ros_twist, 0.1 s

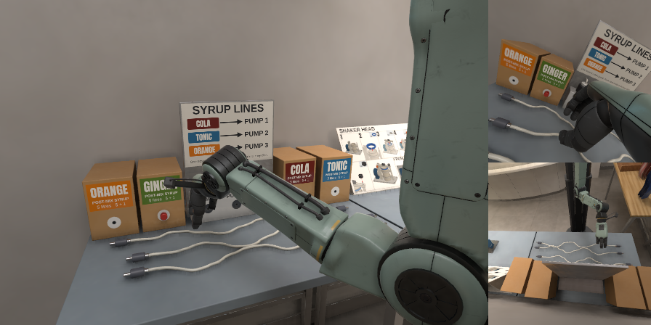R 570 95 117, 33 11 -94, 89 -37 27, 32, tips 19 31 148, 31 82 150, 8 82 150, -13 48 80. Base. Camera -69 308 438, 84 -47 -26, -49 -87 -1

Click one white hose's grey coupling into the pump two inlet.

twist: {linear: {x: 0.000, y: 0.000, z: 0.000}, angular: {x: 0.00, y: 0.00, z: 0.00}}
gripper: {position: 0.032}
thumb: {thumb_x: 0.000, thumb_y: 0.000, thumb_z: 0.000}
index: {index_x: 0.000, index_y: 0.000, index_z: 0.000}
middle: {middle_x: 0.000, middle_y: 0.000, middle_z: 0.000}
ring: {ring_x: 0.000, ring_y: 0.000, ring_z: 0.000}
cmd_vel: {linear: {x: 0.055, y: 0.001}, angular: {z: 0.40}}
